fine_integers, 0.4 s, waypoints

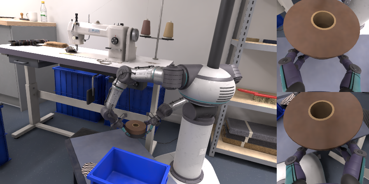R 219 167 91, 13 67 -73, 98 -19 0, 61, tips 0 -35 96, 8 45 95, -8 30 98. L 232 270 94, -6 -67 -74, -100 9 0, 61, tips 0 34 96, 8 -46 94, -8 -31 97. Camera -613 676 673, 83 -45 -34, -44 -89 9
21858,16735,9100,-19724,-16273,-7699,6100,0,-3503,9643,760,4472,9477,-760,2983,9755,23167,26968,9439,16985,-18513,6620,6149,0,3416,9590,760,-4589,9439,-760,-3138,9707

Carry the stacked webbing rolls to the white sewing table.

19608,19057,16065,-19372,-16363,-7700,4615,0,-2812,9641,760,2973,9775,-760,3077,9750,20686,27777,16060,16921,-18414,6686,4660,0,2606,9593,760,-3023,9732,-760,-2976,9694
